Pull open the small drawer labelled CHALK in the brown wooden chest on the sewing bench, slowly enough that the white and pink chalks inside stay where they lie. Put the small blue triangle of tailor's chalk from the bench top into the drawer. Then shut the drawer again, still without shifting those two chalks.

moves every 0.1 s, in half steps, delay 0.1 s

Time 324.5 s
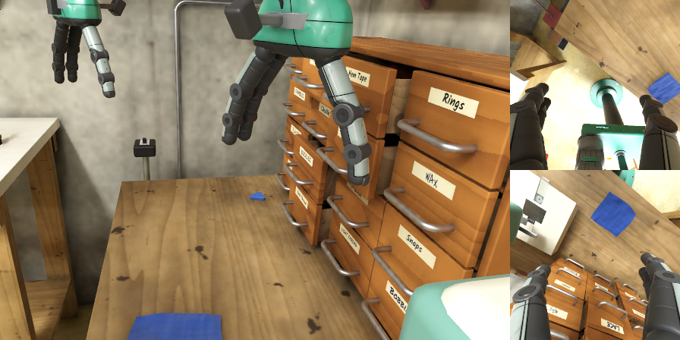C523 R512534336500600500426500567126t500425646i512574647m488574647e470458289 L433534408500600500574500433126t500575645i512426647m488426647e390458361

hold
R500504510t500506500i500494500m500494500
R496508525501500498500t500512500i500489500m500489500
R492518549502500497500t500511500i500489500m500489500
R488526574506498495500t500509499i500490499m500490499
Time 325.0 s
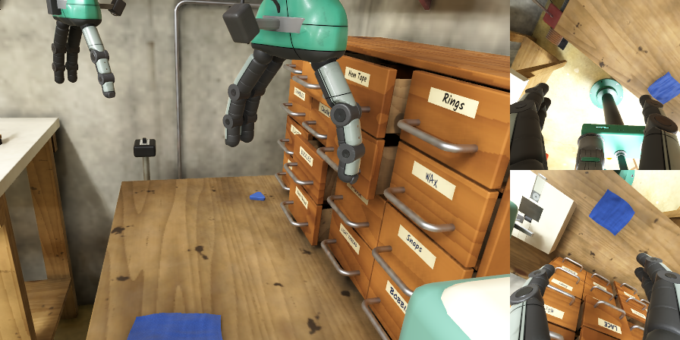C523 R511535339501600501426500567115t500434646i512565647m488565647e470459291 L433534408500600500574500433126t500575645i512426647m488426647e390458361

R485534592508498496500t500507500i500489500m500489500
R484536599509498495500t500506500i500489500m500489500
R483538601509498495500t500506500i500488500m500488500
R483540601509500495500t500506500i500489500m500489500
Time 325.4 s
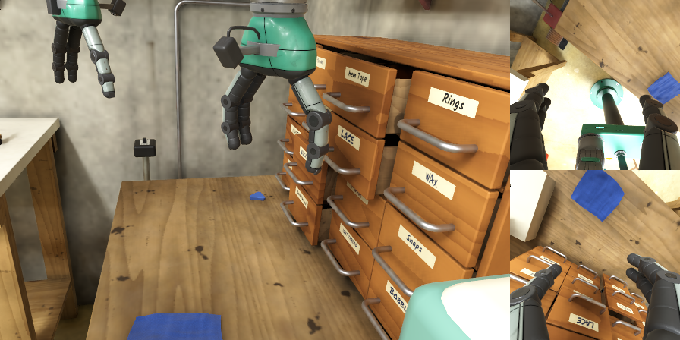C523 R509542358504600505425499566093t500442646i512553647m488553647e469463302 L433534408500600500574500433126t500575645i512426647m488426647e390458361

R485540602508500496500t500507500i500489500m500489500
R485538602511498496500t500508500i500488500m500488500
R485540602511498496500t500509500i500488500m500488500
R485542602511498496500t500509500i500488500m500488500
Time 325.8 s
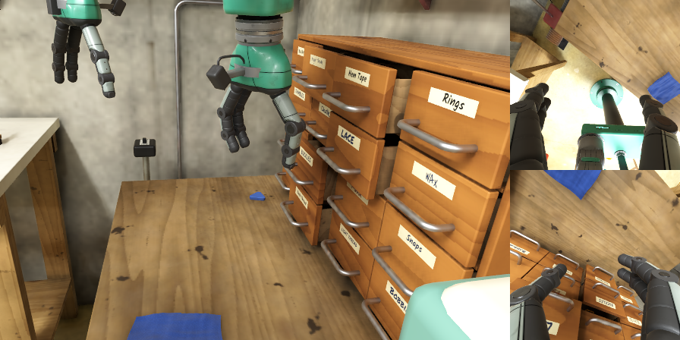C523 R505551380507599511424498565071t500451646i512539647m488539647e469471317 L433534408500600500574500433126t500575645i512426647m488426647e390458361

R486542603511498496500t500509500i500495500m500495500
R487544601512498497500t500509500i500495500m500495500
R487544601512498497500t500511500
R489548600510498497500t500503499i500496499m500496499
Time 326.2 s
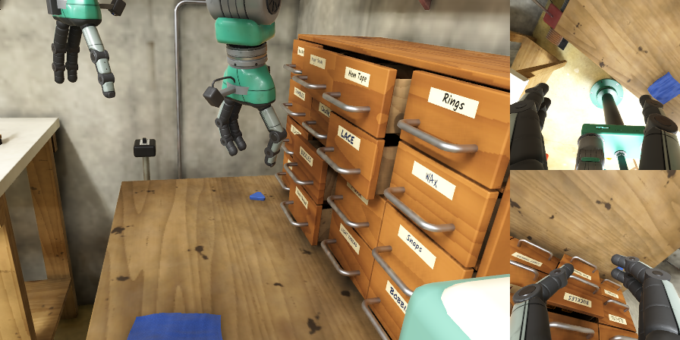C523 R503559401509598518424495564052t500462646i512531647m488531647e469481331 L433534408500600500574500433126t500575645i512426647m488426647e390458361

R489548600510498497500t500514497i500487497m500487497
R491550597511498499500t500504500i500499500m500499500
R493550598512498497500t500508498i500496499m500496499
R494556596511498496500t500498501i500506501m500506501
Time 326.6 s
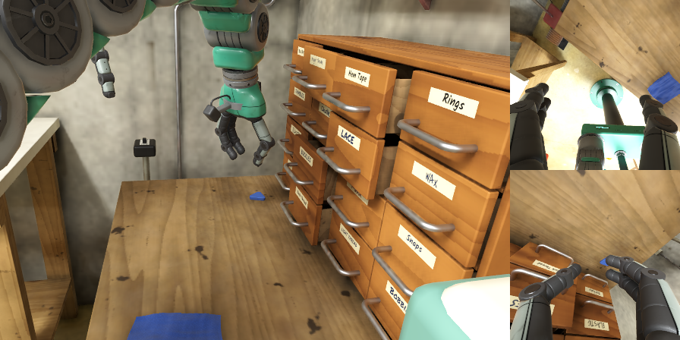C523 R501569422509597524423492563036t500471645i512524646m488524646e471495345 L433534408500600500574500433126t500575645i512426647m488426647e390458361

R496554590511498496500
R499558583511498499500
R503558568510500497500
R508552555510500497500
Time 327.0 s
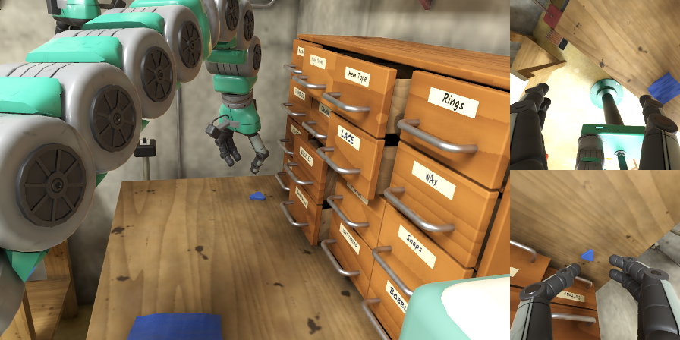C523 R500581440511595530422490561041t500470645i512528646m488528646e473514358 L433534408500600500574500433126t500575645i512426647m488426647e390458361

R509542537
R510534520504500498500
R507520511504500498500
R505510504
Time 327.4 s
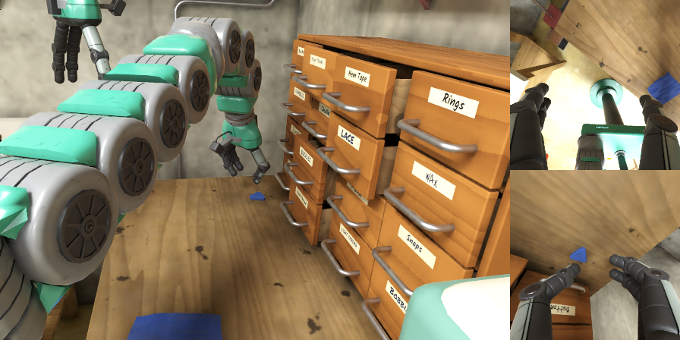C523 R501590447512594533422489561042t500470645i512529646m488529646e475527364 L433534408500600500574500433126t500575645i512426647m488426647e390458361

hold
hold
R502502501
R502512507
